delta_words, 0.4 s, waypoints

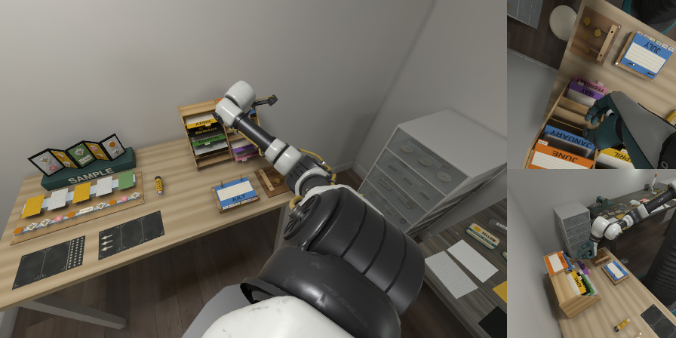R -43 505 709, -13 43 89, 6 90 -43, 12, tips 15 34 124, 24 60 125, 6 61 125, -10 40 66, -21 39 59. Base. Head -55 48. Camera 710, 0 74 67, 100 0 0

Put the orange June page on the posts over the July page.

R left 10 up 13 away 70 tipaway 1 close 1t499501500i500500500m500500500r500500500l500500500 B500500500
